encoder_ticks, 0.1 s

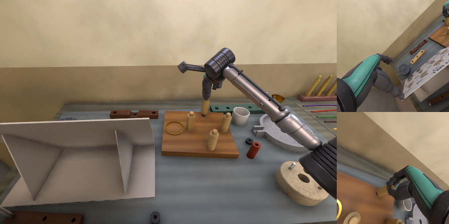R joints 70 29 -47 84 24 -86 47, 678 -201 142, 9 -8 -99, 96 -26 11, 7, tips 15 35 124, 24 54 125, 6 59 125, -10 43 56, -22 42 51. L joints 87 63 -20 104 80 -115 19, 441 350 414, 0 0 -100, -99 17 0, 96, tips 15 12 123, 24 -105 124, 6 -106 125, -10 -40 66, -21 -39 60. Torso joints 213. Base. Head -4 29. Camera 162 -6 474, 78 -6 -62, -7 -100 1
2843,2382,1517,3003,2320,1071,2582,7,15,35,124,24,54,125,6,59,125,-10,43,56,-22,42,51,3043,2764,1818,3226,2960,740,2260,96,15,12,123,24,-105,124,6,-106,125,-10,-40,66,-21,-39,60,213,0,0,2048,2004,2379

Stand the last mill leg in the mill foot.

2839,2382,1515,3002,2316,1075,2584,0,15,46,120,23,50,124,6,51,121,-10,42,56,-21,41,51,3043,2764,1818,3226,2960,740,2261,96,15,12,123,23,-106,124,6,-106,125,-10,-41,67,-20,-38,60,213,0,0,2048,2004,2381
